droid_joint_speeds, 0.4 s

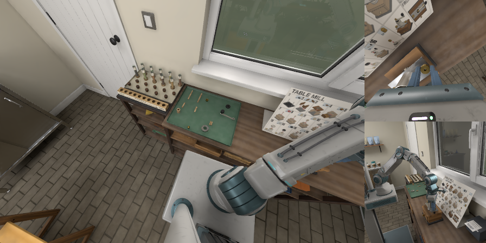R joints 39 49 -27 83 25 54 -34, 397 -494 134, 0 -1 -100, -62 -79 0, 25. Torso joints 540. Base. Camera -14 174 755, 47 18 -87, 35 -94 0

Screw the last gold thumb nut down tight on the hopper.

[-0.13, 0.07, -0.22, -0.02, 0.19, 0.08, 0.66, 0.87, -0.002, 0.000, 0.000, 0.000]
